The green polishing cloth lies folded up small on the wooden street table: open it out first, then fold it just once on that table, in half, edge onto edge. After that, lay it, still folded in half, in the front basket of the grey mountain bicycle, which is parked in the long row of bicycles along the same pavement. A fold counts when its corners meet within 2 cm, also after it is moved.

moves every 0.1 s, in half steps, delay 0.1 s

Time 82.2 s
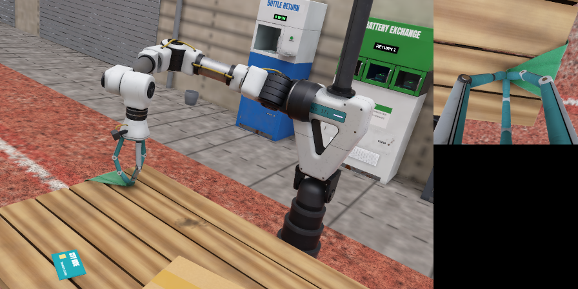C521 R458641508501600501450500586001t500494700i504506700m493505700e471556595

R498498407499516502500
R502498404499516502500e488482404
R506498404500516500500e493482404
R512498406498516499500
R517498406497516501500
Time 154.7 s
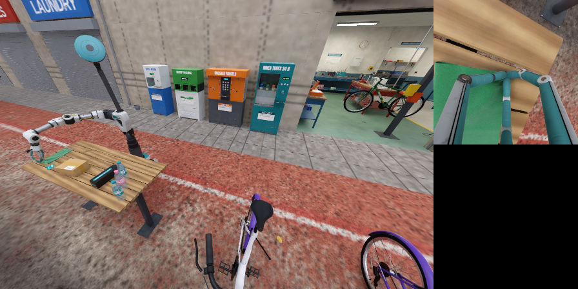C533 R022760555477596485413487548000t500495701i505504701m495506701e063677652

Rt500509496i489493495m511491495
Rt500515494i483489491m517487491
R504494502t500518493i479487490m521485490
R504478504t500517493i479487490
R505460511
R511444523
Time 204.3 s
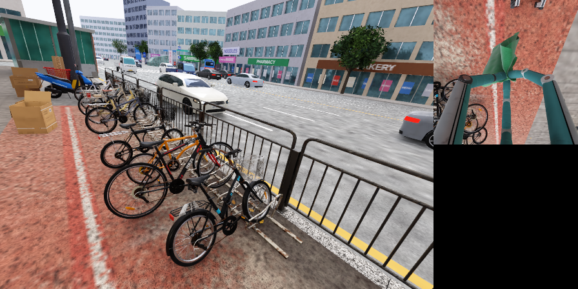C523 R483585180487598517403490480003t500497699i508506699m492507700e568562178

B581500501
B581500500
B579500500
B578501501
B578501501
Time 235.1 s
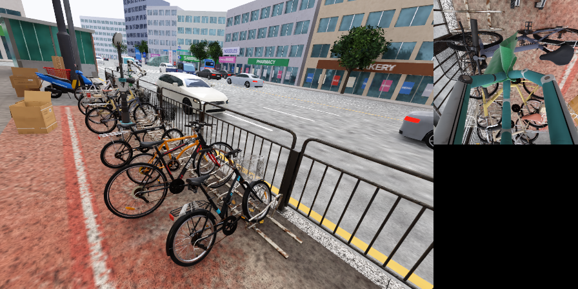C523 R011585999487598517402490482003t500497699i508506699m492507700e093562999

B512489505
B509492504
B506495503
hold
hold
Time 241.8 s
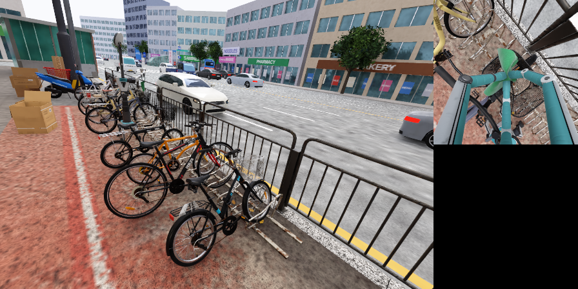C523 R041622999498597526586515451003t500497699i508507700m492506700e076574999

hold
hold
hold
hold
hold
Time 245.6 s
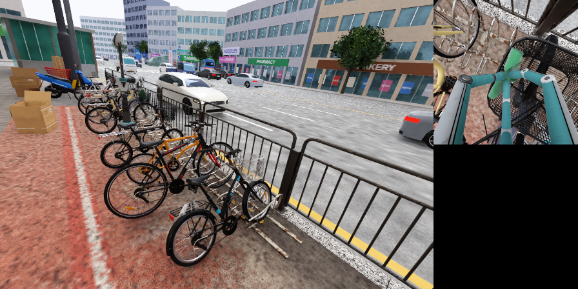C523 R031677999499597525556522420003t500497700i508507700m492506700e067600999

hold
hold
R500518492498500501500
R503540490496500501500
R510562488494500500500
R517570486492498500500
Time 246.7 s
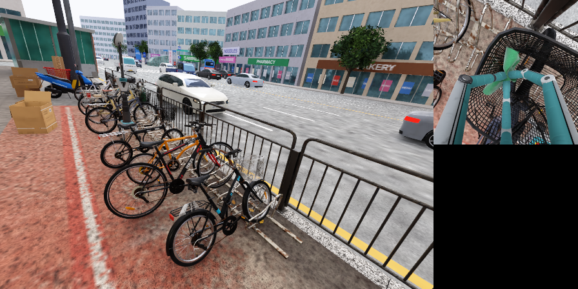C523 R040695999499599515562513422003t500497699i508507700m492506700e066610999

R561536455485476494500
R556534450485476494500
R554532445485476495500
R545528445487478496500
R538522449488480497500
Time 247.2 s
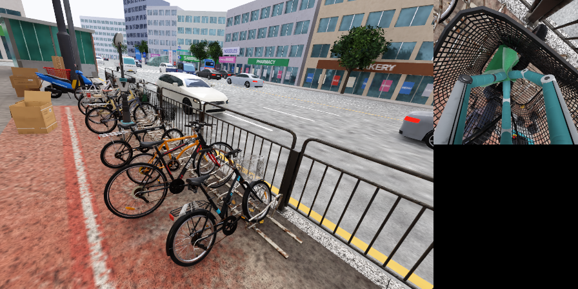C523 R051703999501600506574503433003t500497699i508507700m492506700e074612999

R524514461
hold
R504498487
hold
hold
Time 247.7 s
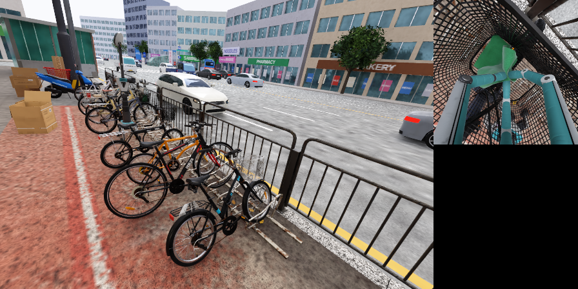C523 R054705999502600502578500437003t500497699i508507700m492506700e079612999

hold
hold
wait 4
R507502483504492501500
R516508473507486504500
R523514463510486507500
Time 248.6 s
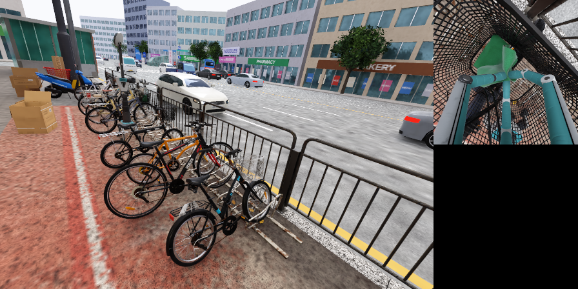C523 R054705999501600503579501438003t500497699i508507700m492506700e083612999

R524514459512490510500
R517516457512494510500e579492473
R512514460510498509500
R507508469
R504504480
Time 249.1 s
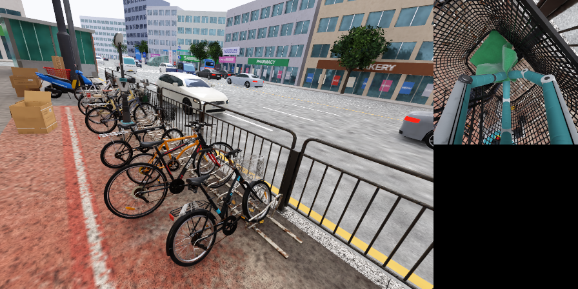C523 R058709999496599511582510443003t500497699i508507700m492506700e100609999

hold
hold
hold
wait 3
R501496498
hold
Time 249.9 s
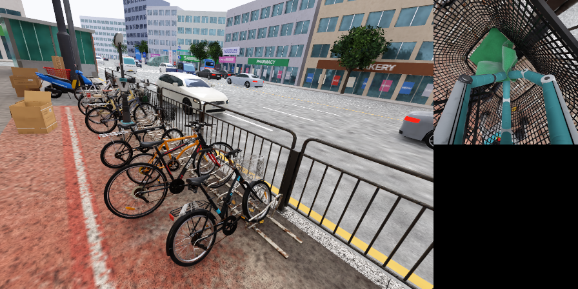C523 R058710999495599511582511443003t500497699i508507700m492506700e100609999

hold
R499496498
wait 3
R507508483497500497500
R515518471491502495500
R522530461488504492500
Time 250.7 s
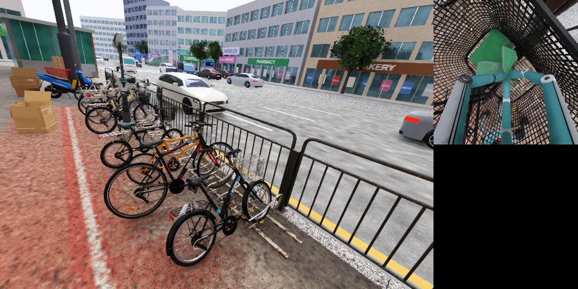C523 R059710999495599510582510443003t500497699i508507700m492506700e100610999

R526534455484506491500
R524538455484506491500
R524538455482508491500
R522540454482508489500
R521540456481510488500
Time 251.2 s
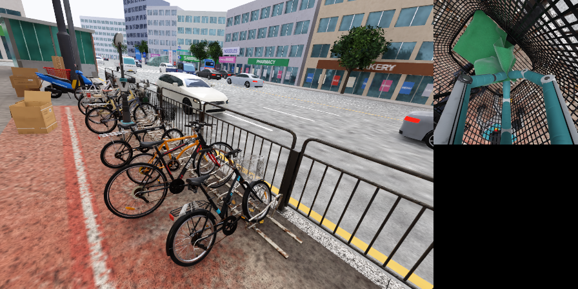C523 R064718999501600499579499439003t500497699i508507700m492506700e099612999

R516544459482510489500
R514546460484510489500
R510546465486508492500
R507542469490506493500
R502528478493504496500
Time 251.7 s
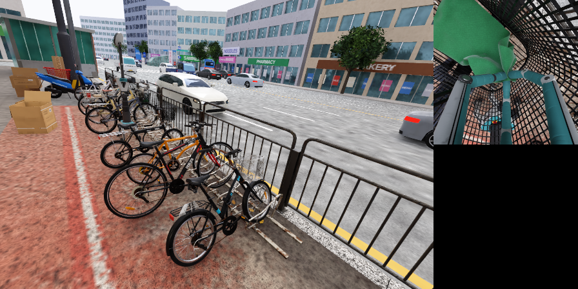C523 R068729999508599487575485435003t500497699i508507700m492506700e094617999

hold
hold
hold
hold
hold
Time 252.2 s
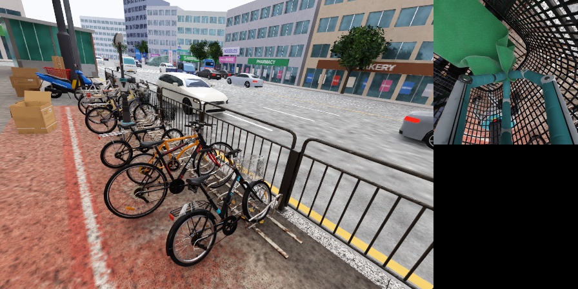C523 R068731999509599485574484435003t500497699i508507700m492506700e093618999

hold
R497508495502502501500
R493522494501504502500
R489532495503506505500
R486534498504506507500
R483532501508506509500
R482528503509508511500
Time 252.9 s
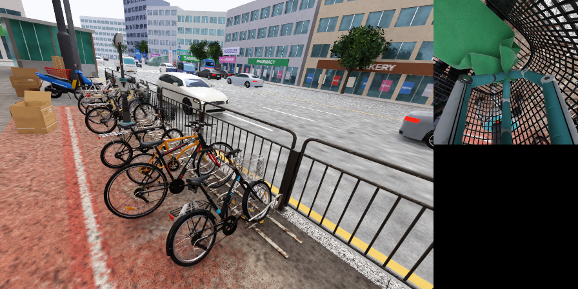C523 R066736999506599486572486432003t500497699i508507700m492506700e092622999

R485518502508506509500
hold
hold
hold
hold
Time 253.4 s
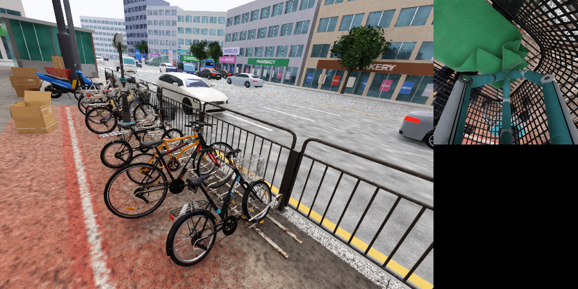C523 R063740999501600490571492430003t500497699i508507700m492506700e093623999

hold
Rt500509496i488491494m513491494
Rt500497499i498497498m503497498
Rt500489500i505501500m495501500
Rt500489500i506502500m494502500
Rt500491501i506503501
Rt500497500i502501500m498501500
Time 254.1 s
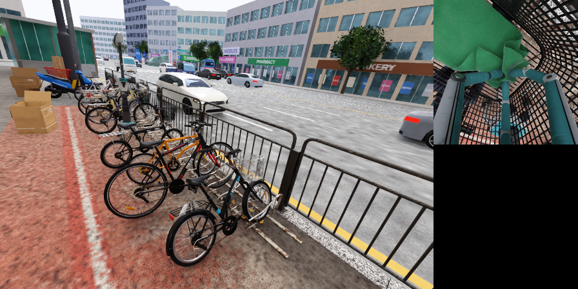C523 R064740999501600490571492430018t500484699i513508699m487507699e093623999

hold
Rt500501500
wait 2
R502474499502500501500
R505450504502500499500
R510422509505496497500
R512408516505494497500
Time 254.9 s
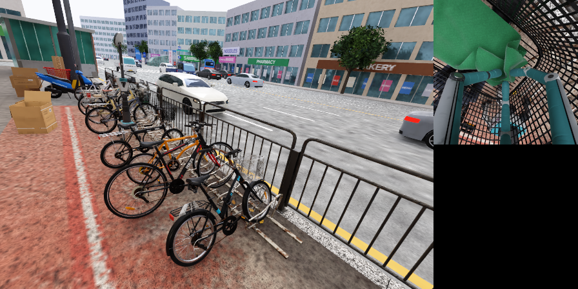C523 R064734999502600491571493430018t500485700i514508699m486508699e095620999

R511398518505492497500
R508394517
R502392513502498499500
R499392510502500501500
R499392510
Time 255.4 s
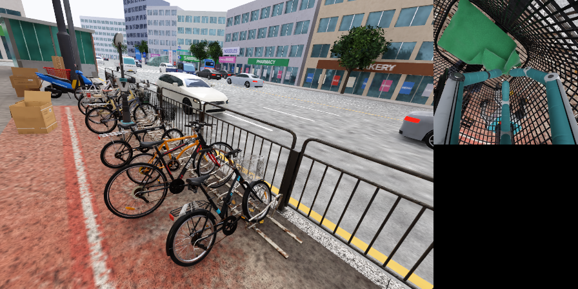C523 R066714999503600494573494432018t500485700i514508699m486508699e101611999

R498392508e506462500
R498392506500504500500
R496392505501506498500
R497392503501510498500
R499394502501514498500
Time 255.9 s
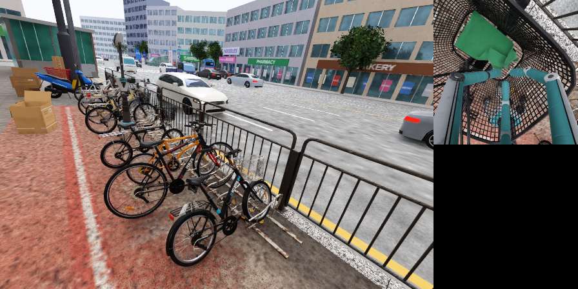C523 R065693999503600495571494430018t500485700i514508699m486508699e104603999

R502396501501524498500
R503400497501534498500
R506410493501540498500
R507424492501540498500
R504448493501528498500
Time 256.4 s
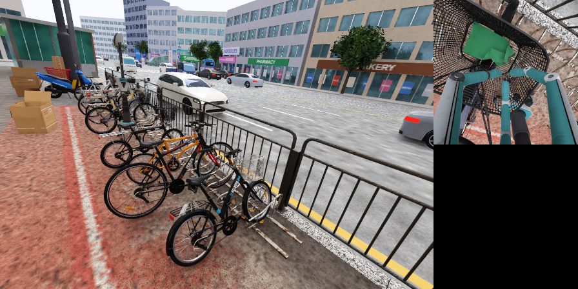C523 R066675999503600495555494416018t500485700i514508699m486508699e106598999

R502470494501516498500
hold
hold
hold
R522492481502510501500
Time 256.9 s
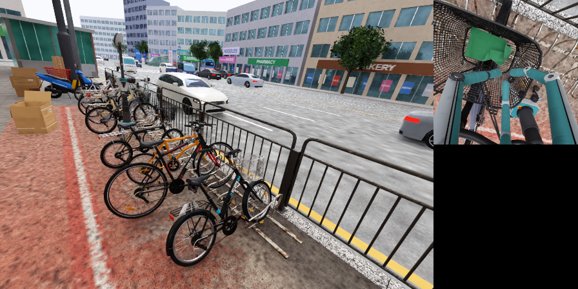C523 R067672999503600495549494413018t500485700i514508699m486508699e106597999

R545488467502520501500
R570486452504532501500
R583486445506540502500
R583488445507544504500
R580488448509546505500
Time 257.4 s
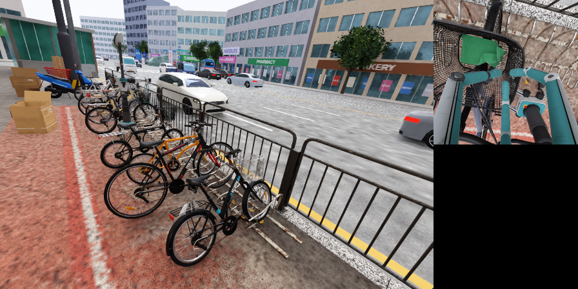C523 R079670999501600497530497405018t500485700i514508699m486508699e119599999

R574490453510546507500
R571492456510544507500
R566494459510544509500
R566496461508544509500
R564500460509544511500
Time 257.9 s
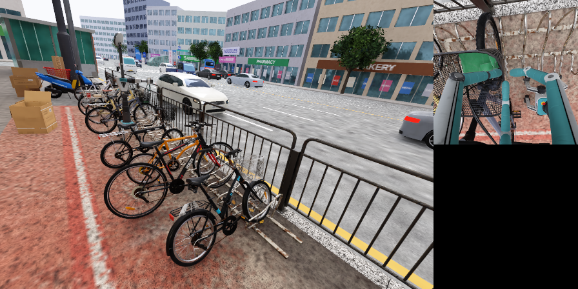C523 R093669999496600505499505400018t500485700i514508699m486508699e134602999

R561506462509544513500e551526427
R559512461510542515500e550530423
R559518463510542515500e546532422
R556522466511542518500e540530426
R551526469511542518500e537530423
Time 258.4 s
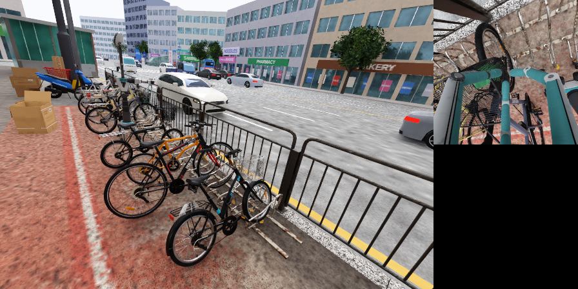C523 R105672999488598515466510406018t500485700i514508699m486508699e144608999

R546528472511540520500e531530430
R542530477511540520500e525532435
R536532485510538522500
R530534490510538524500
R524536495509538526500
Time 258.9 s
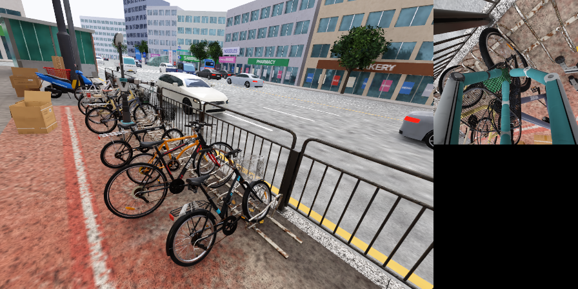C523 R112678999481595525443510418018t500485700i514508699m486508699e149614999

R521538498509538528500
R521540500511536528500
R518544501511536528500
R518548501510534530500e500552458
R516550501509534532500e495562459
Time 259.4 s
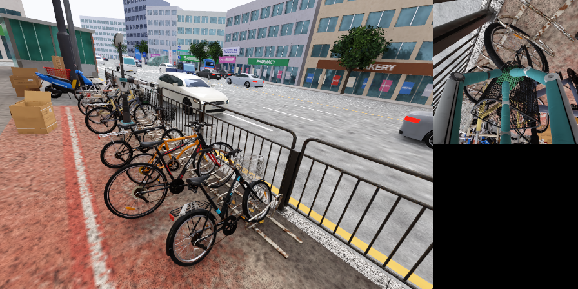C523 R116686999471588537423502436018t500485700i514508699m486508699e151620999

R516554501509532532500
R515556498509532534500
R513560498509530534500
R511564497508530536500
R508570500508528536500e469592472
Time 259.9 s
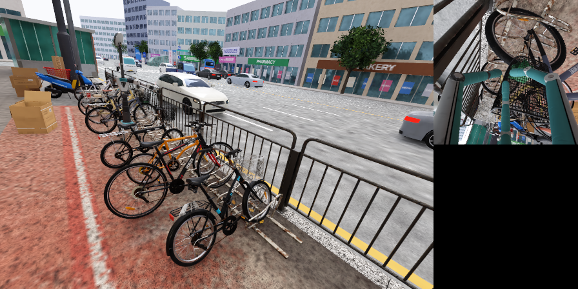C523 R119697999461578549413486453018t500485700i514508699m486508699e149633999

R502574507508526538500
R494582515508526538500
R486586521508524538500
R480584525507520533500
R478574525507516527500
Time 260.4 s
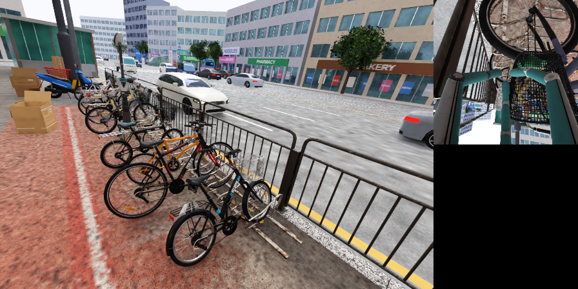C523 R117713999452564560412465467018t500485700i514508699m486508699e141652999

R482550518
hold
R493506502501502502500
hold
R499498498
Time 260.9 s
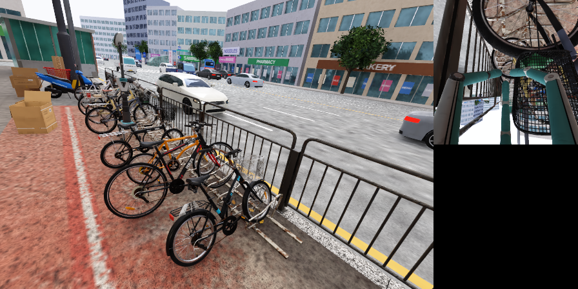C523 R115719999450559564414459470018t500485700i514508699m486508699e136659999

hold
R502484494499498496500t500496500i503502500m497502500e503496505
R508464488497494489500
R510438480495490480500
R512416474494484471500
R507408475494480465500e555404506
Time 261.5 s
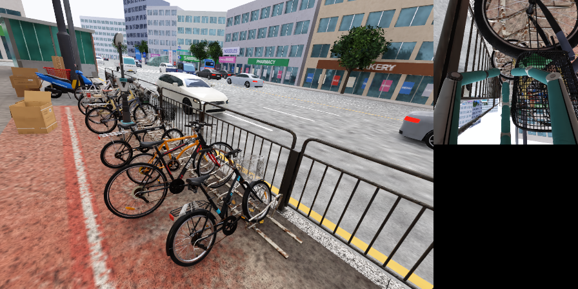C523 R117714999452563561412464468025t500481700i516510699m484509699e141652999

R500406477494476463500e550400515
R494412484494472463500e538410526
R489416488492472462500e532410534
R485420494492470462500
R480424498492468462500
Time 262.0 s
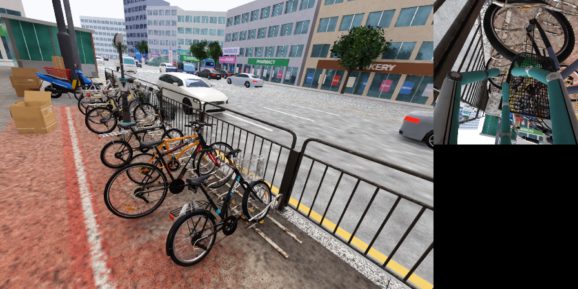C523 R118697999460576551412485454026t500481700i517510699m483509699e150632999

R477428500492468464500
R475432501493466467500
R473438500493466469500e500446556
R473442500493464469500e495454559
R471444500490464470500e491462558
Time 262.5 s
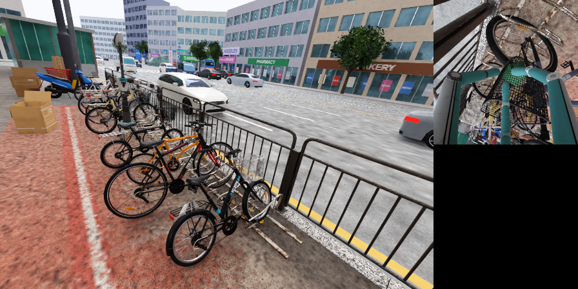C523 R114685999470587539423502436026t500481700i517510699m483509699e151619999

R470448502490462470500
R470452502491462472500
R470458502491462472500
R468464503491460474500
R463468506491460474500
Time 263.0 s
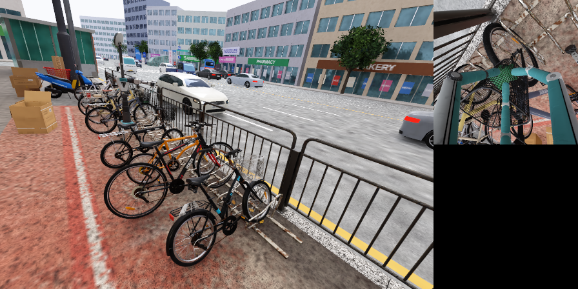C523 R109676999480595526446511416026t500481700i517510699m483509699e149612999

R459472513490458476500
R453476518490458478500
R450478523489458480500
R447480526489458480500
R443480529491456483500
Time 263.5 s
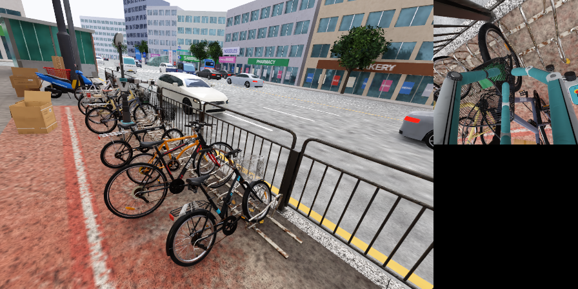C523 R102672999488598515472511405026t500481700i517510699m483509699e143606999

R440482533490456485500
R438484534489456486500
R435488535489456486500
R433494537491454487500
R431500536491454489500
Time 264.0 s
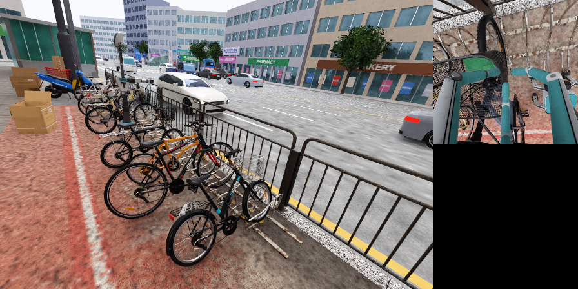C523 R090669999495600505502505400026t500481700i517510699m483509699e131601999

R431510538492454491500
R428522539492454493500
R426536541493454494500
R423550542493454496500
R427570535495460496500e416506559
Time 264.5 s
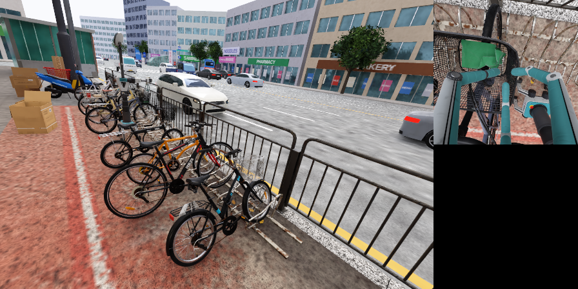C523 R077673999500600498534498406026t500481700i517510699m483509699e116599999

R437592523496468499500e431516544
R453610511500480500500e449524531
R469624499503488503500
R479626494505494506500
R487628488506496508500
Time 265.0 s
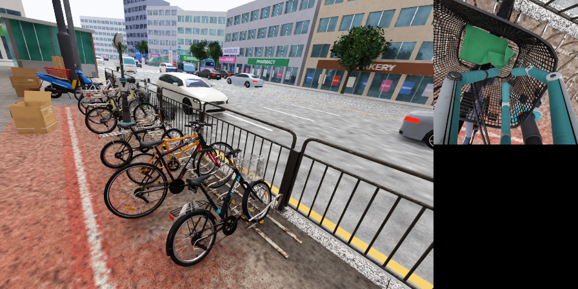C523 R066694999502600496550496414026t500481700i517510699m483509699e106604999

R488622484509496511500
R491614481514496517500
R493602481516498517500
R493588481516500517500
R490572485513502512500
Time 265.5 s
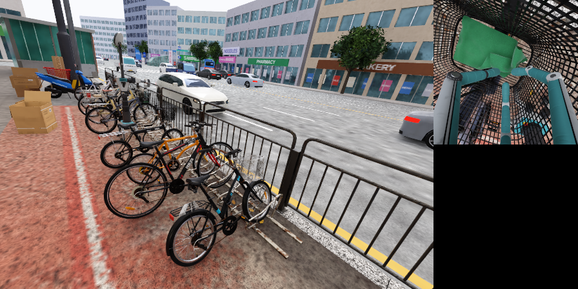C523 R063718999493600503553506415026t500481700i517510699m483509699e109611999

R485558487512502510500
R484540489509504505500
hold
hold
hold
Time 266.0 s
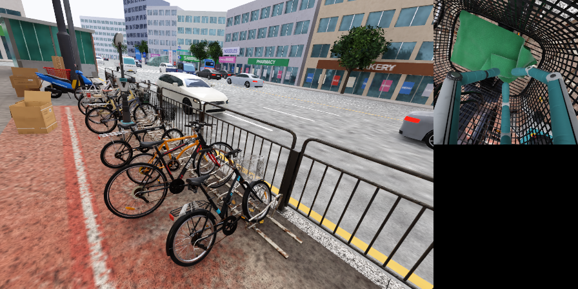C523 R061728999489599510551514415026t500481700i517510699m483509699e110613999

hold
hold
R495510494498506501500
R492524493498512501500
R488538492495516503500
R486542492495518503500
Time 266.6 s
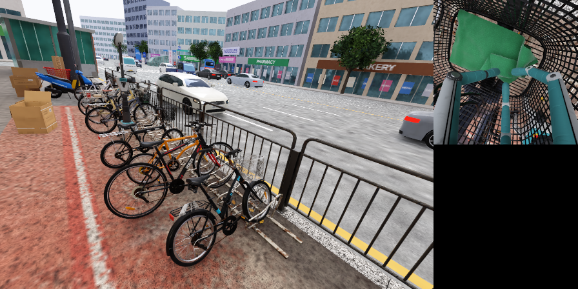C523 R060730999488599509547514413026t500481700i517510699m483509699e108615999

R488544492493516502500
R488542492493514502500
R490536493494510500500
R492528493494508500500
R493518494
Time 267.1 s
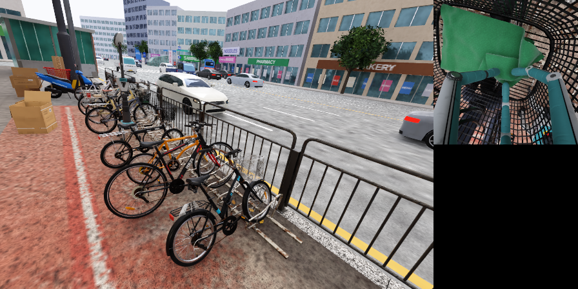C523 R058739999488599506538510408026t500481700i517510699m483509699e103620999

hold
hold
hold
hold
Rt500505500i496498500m504498500
hold
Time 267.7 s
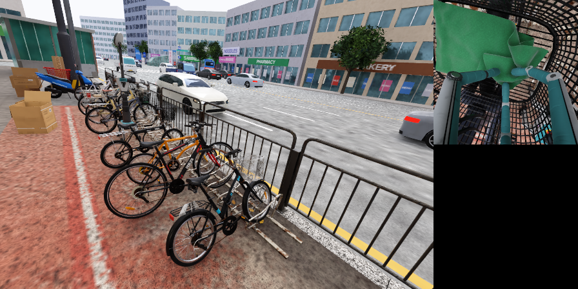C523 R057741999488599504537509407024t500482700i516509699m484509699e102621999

Rt500505500i496498500m504498500
Rt500505500i496497500m504497500
Rt500505500m504497500
Rt500505500i496497500m504497500
Rt500506500i496498500m505498500
